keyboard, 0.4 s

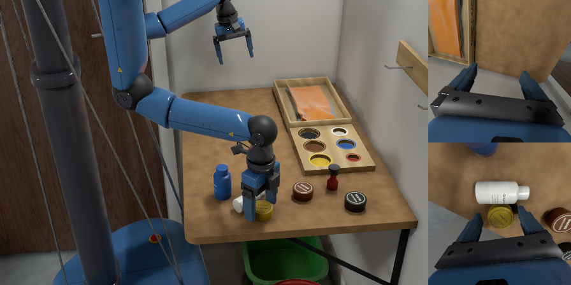R 84 834 991, 0 100 0, 66 0 75, 77. L 47 688 1601, 18 98 1, -98 18 -7, 93. Base. Camera 862, -2 54 84, 100 4 0

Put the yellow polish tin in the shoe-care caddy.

R> x40
